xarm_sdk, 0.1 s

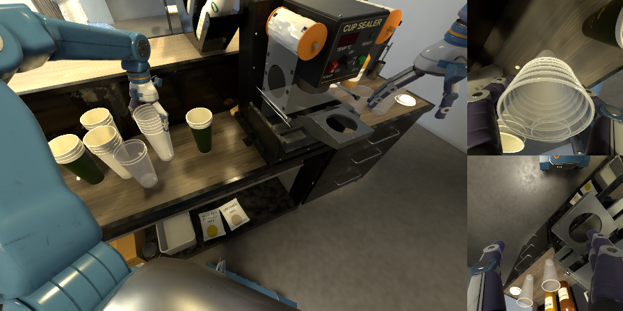R 668 -225 323, 3 0 -100, 0 100 0, 126, tips 0 -75 146, 12 74 147, -12 74 147. L 512 475 181, -13 3 -99, -6 -100 -2, 89, tips 0 56 146, 12 -50 147, -12 -51 147. Camera 149 28 608, 59 24 -77, 37 -93 -1
right.set_servo_cartesian([668.2, -225.1, 322.6, 180.0, 1.4, -180.0])
right.set_gripper_position(850)
right.move_thumb(0.0, -74.9, 145.6)
right.move_index(11.5, 73.6, 146.7)
right.move_middle(-11.5, 73.6, 146.7)
left.set_servo_cartesian([511.9, 475.3, 181.1, -178.9, 7.8, -3.1])
left.set_gripper_position(600)
left.move_thumb(0.0, 55.7, 145.7)
left.move_index(11.5, -50.2, 146.9)
left.move_middle(-11.5, -50.6, 146.9)

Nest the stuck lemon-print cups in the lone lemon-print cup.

right.set_servo_cartesian([668.3, -225.1, 322.5, 180.0, 1.5, -180.0])
left.set_servo_cartesian([512.0, 475.1, 180.7, -178.9, 7.8, -3.0])
left.set_gripper_position(732)
left.move_thumb(0.0, 65.8, 145.7)
left.move_index(11.5, -62.2, 146.9)
left.move_middle(-11.5, -62.2, 146.9)
